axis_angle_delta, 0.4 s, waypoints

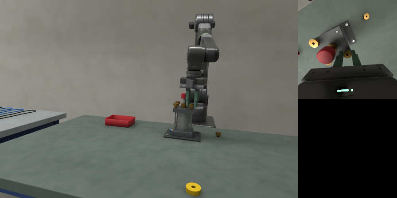R 454 -9 166, 0 0 -100, 32 95 0, 26. Base. Camera 1302 32 300, -95 -28 -14, -28 96 3

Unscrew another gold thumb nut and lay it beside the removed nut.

position: 0.0 0.0 0.0; rotation: 0.00 0.00 -1.00 36.1; gripper: 3.9
base: 0.0 0.0 0.0
